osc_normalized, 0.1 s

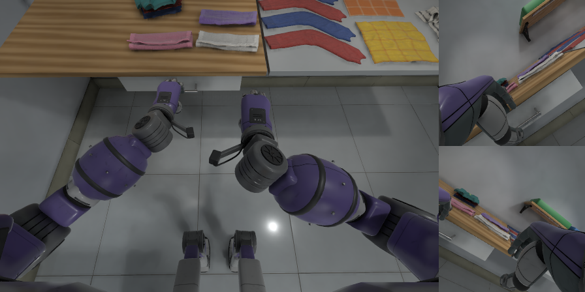R 435 -73 853, 50 -5 -86, 86 -8 50, 40, tips 15 20 125, 21 74 126, 4 74 125, -13 75 122. L 540 131 785, 52 -2 -85, -85 4 -52, 37, tips 15 -21 124, 21 -72 125, 4 -73 125, -13 -73 121. Base. Head 0 66. Camera 155 0 1262, 41 0 -91, 0 -100 0

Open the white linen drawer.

[0.000, 0.000, 0.000, 0.000, 0.000, 0.000, 0.18, 0.000, 0.000, 0.000, 0.000, 0.000, 0.000, 0.000, 0.000, 0.000, 0.000, 0.000, 0.000, 0.066, 0.024, -0.051, 0.000, -0.009, 0.012, 0.25, 0.000, 0.000, 0.000, 0.000, 0.000, 0.000, 0.000, 0.000, 0.000, 0.000, 0.000, 0.000, 0.000, 0.000, 0.000, 0.000, 0.000]
